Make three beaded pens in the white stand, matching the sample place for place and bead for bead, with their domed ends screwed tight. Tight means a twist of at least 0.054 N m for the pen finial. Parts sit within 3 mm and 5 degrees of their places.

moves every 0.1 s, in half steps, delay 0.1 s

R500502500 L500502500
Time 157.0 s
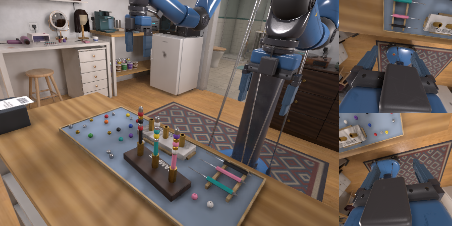C527 R472542451500600500427500569094e532509498 L561552367500600500427500568094e616510422

B501500500
B504499501
B509497502
B513495502
B517494502
B521494503
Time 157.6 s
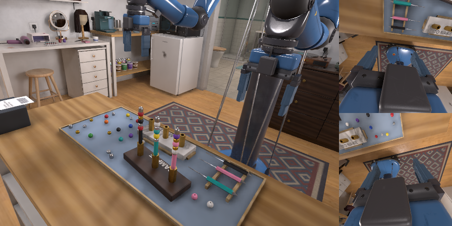C527 R470541449500600500427500568094e528509496 L559551365500600500427500568094e613510420

B524493504
B526492504
B528491505
B530490505
B532490505
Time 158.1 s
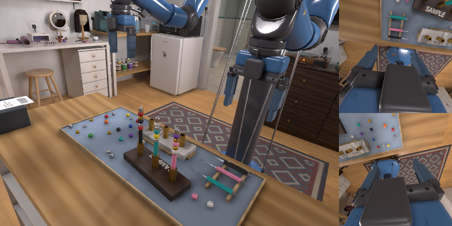C527 R458541439500600500426500567094e516509488 L549552357500600500426500567094e602510413

B533490505
B532490505
B531490506
B529490504
B528491505
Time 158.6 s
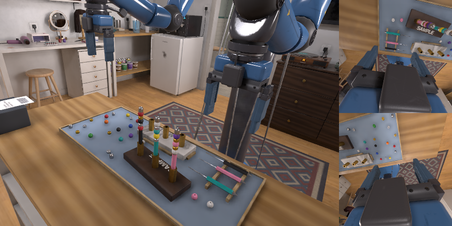C527 R442543425500600500424500566094e501509476 L534553345500600501424500566094e588511404

B526491504
B524492504
B521494504
B518495503
B514496502
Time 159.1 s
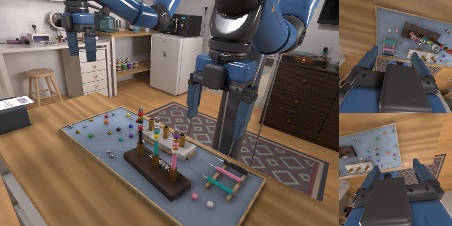C527 R431542417500600500423500564094e489509468 L525552338500600500423500564094e577511397

B509497501
B504499501
hold
hold
hold
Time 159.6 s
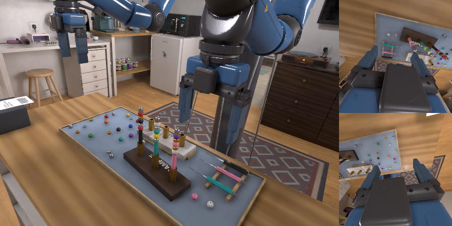C527 R427542413500600500423500564094e485509465 L522552335500600500423500564094e574511394

hold
hold
hold
hold
hold
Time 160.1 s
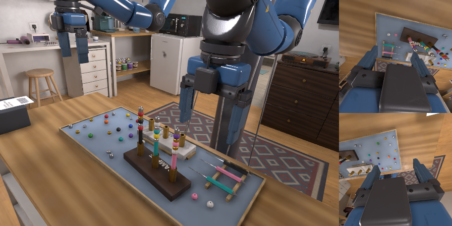C527 R427542413500600500423500564094e485509465 L522552334500600500423500564094e574511394

hold
hold
R504512504499500501460 L504506504500494500460
R510526507499500501460 L510512510500486500460
R518548513497502503460 L517518517500478500460
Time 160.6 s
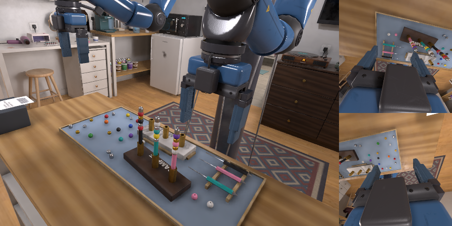C527 R428543414499600500423500564094e486510465 L522552335500600500422500562094e574511395

R524568519494504506500 L522524520500470500500
R529584522493504507500 L526528524500466500460
R532590522493502507460 L525528523499466501460
R534594523491502506460 L525530523500464500461
R531596523491504506469 L524530524500464500500
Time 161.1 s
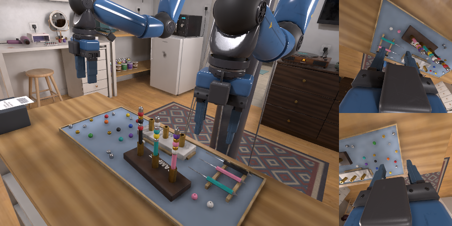C527 R434562418495600495425499566054e497516475 L528559340500600500408500538054e580515400

R531594523493504507500 L524530524500466500500
R529590522493502507500 L525530523500466500500
R525578517494502506500 L525530523500466500500
R520562514496502504500 L524530524500464500500
R511542509497502503500 L524530524500464500500
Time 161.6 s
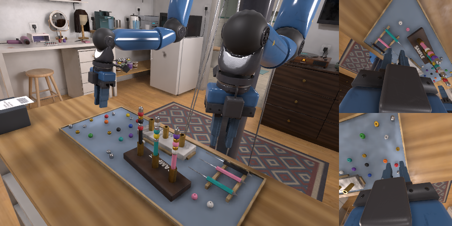C527 R442588423490599489427500568023e507521484 L534568346500600500400500505022e586519407

R504526504497502503500 L525530523500466500500
R501510501 L526530524500466500500
L524530524500466500500
L524530524500466500500
R501500501 L525530526499464501500
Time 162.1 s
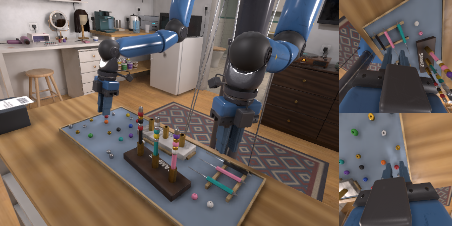C527 R443594424488598487427500569023e509521486 L540576352500600500404500472022e592521414

L525528526499464501500
L524528524500466500500
L524530524500466500500
L522532526500466500500
L518530522500468500500
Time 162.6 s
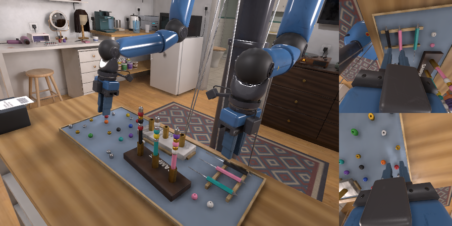C527 R443594424488598487427500569023e509521486 L547585359500600500419500441022e599522422

L514530514500470500500
L507524507500478500500
L504514504500486500500
L503506503
hold
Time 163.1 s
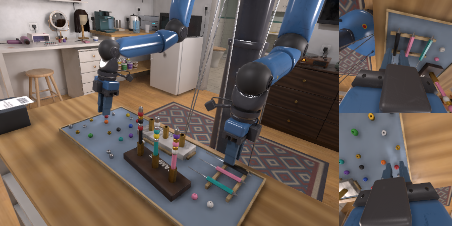C527 R443594424488598487427500569023e509521486 L550592362500600500436500423022e601522424

L501500501
hold
hold
L499510501
L499520501
L500522503
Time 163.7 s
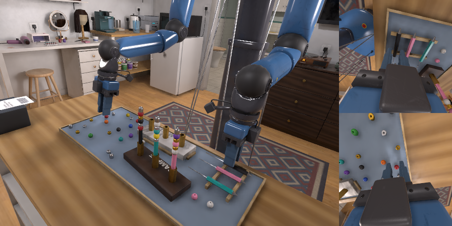C527 R443594424488598487427500569023e509521486 L550594362500600500436500423022e601522424

L501518501
L501510501
hold
L501500501
L501500501500498500486
hold
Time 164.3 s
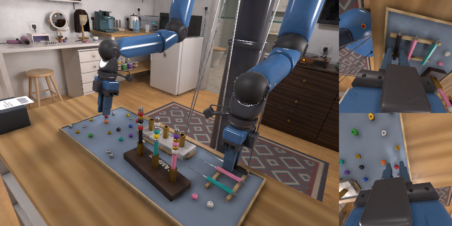C527 R443594424488598487427500569023e509521486 L550597362500600500436500423022e600522424

hold
hold
hold
hold
hold
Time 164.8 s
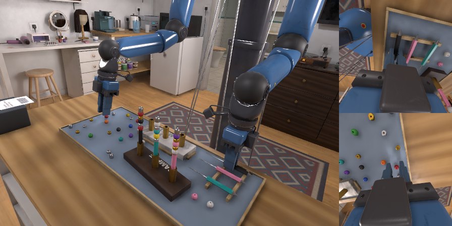C527 R443594424488598487427500569023e509521486 L550597362500600500437500423011e600522424

hold
L501500501500500500497
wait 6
L500490503500498506500
L496480507501494513500
L484476515502490523500
L471474522505486531500
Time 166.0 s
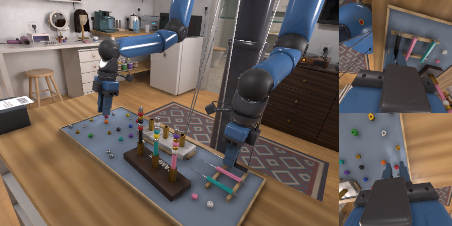C527 R443594424488598487427500569023e509521486 L548594363493600501439497421011e602522425

L461474529505484534500
L456478532507482533500
L456478532507482533500
L454478530505484534500
L454478533505484534500
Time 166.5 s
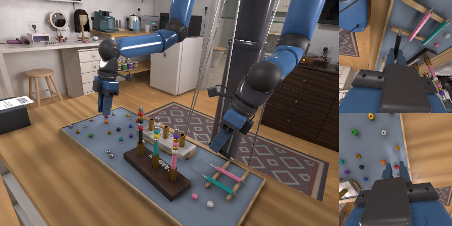C527 R443594424488598487427500569023e509521486 L537588371463593503456485412011e607522433

L454478533505484534500
L456478532505484534500
L456478532505484534500
L456478532505482534500
L456478532505482534500
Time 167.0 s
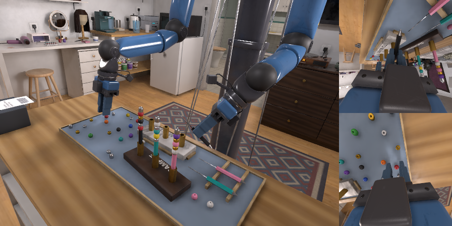C527 R443594424488598487427500569023e509521486 L524581379435576499476478405011e614521440

L454478533505482534500
L454478533504480533500
L454476533502478531500
L454476533502478531500
L453478532504480533500
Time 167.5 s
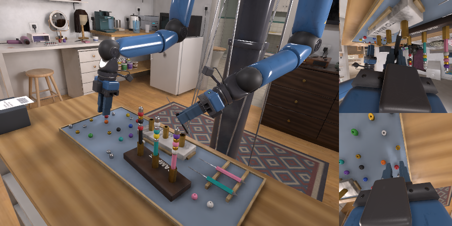C527 R443594424488598487427500569023e509521486 L511575388417554487502479402011e622519442

L456478532504480533500
L454476533502480531500
L453476532502482531500
L453474532502484534500
L454474533502486534500
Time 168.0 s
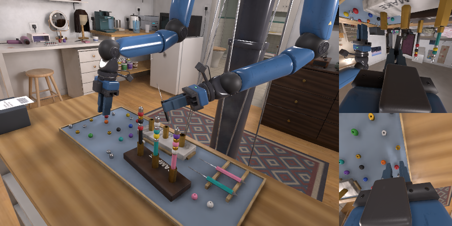C527 R443594424488598487427500569023e509521486 L498569396408528471526487404011e624520434

L461478529502490531500
L471486522502494528500
L484498515504498524500
L494510508504500521500
L499514504501500513500
